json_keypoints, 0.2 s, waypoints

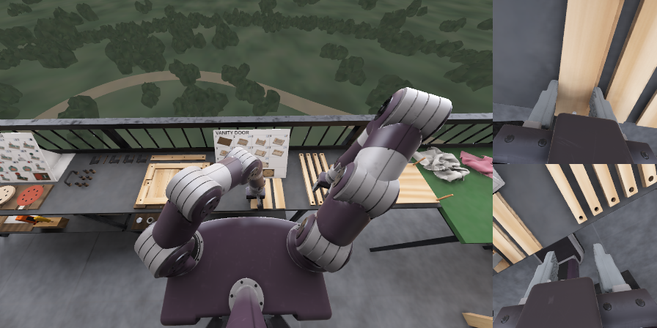R 303 -360 195, 1 0 -100, -33 -94 -1, 53. L 332 -59 22, -1 0 -100, -1 -100 0, 47. Base. Camera 12 -4 908, 53 -1 -85, -3 -100 0
{"right": {"points": [302.3, -360.3, 314.6, 315.6, -325.5, 194.8, 291.2, -394.5, 194.4]}, "left": {"points": [332.3, -58.7, 141.6, 331.1, -92.2, 21.6, 332.0, -25.0, 21.7]}, "base": [0.0, 0.0, 0.000]}

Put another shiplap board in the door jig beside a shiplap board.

{"right": {"points": [302.3, -359.6, 315.0, 315.2, -324.8, 195.2, 291.3, -394.0, 194.9]}, "left": {"points": [329.8, -25.9, 195.1, 329.0, -53.5, 74.9, 329.9, 3.7, 75.4]}, "base": [0.0, -0.6, 0.000]}
